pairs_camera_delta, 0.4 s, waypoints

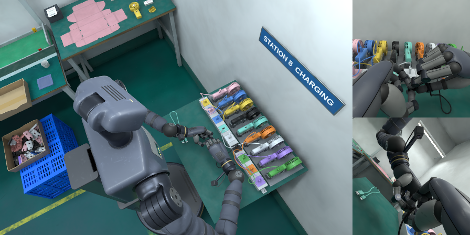R 170 135 1168, -16 -36 92, -57 -73 -38, 7, tips 15 31 124, 16 63 126, 6 44 74, -10 40 66, -21 39 59. L 171 134 1187, 62 71 34, -75 67 -3, 1, tips 17 -36 106, 18 -58 108, 6 -45 63, -10 -42 56, -22 -42 51. Base. Camera 1224, -14 -45 -88

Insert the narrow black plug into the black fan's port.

R: position x=+0 y=+0 z=+0 grip=-6 thumb thumb_x=+0 thumb_y=+3 thumb_z=+1 index index_x=+1 index_y=-7 index_z=+0 middle middle_x=+0 middle_y=-1 middle_z=+0 ring ring_x=+0 ring_y=+0 ring_z=+0 little little_x=+0 little_y=+0 little_z=+0 | L: position x=+0 y=+0 z=+0 grip=-1 thumb thumb_x=+2 thumb_y=-14 thumb_z=-8 index index_x=+3 index_y=+15 index_z=-9 middle middle_x=+0 middle_y=+0 middle_z=-1 ring ring_x=+0 ring_y=-1 ring_z=-1 little little_x=+0 little_y=+0 little_z=+0
